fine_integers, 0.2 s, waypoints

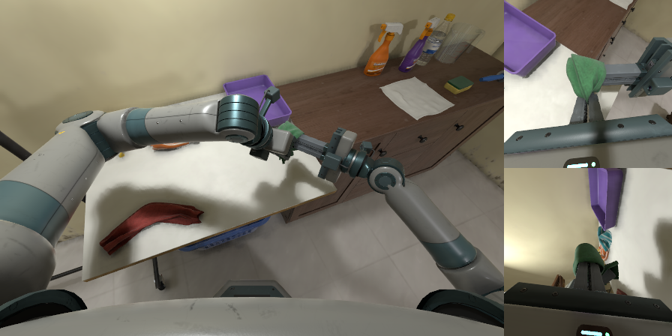R 539 -96 983, 55 83 -10, -35 12 -93, 4. L 505 -92 945, 33 -45 -83, -49 -83 25, 5. Base. Head 0 56. Camera 126 -1 1444, 56 0 -83, 0 -100 0
53878,-9607,98279,-14887,7668,-1710,359,50507,-9166,94536,26212,-6231,6166,506,0,0,0,-3,9772

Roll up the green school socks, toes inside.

53876,-9604,98268,-14264,8694,-676,49,50457,-9182,94763,26502,-6262,5703,0,-3,-2,-2,7,9768
